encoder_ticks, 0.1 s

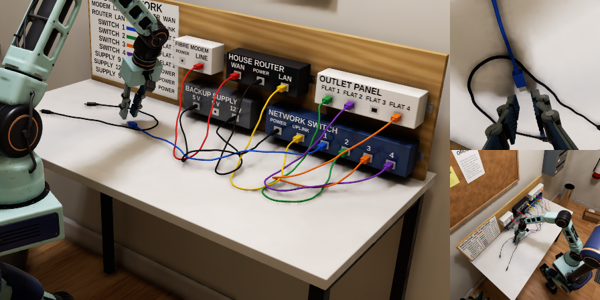R joints -23 31 6 99 30 44 -88, 463 352 845, -4 43 -90, -100 -10 0, 22. Torso joints 228. Base. Camera -267 -1205 1492, 52 75 -41, 83 -55 4
1788,2396,2117,3179,2389,2551,1044,22,228,0,0,2048

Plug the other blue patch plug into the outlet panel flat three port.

1791,2413,2124,3187,2396,2526,1033,22,228,0,0,2048
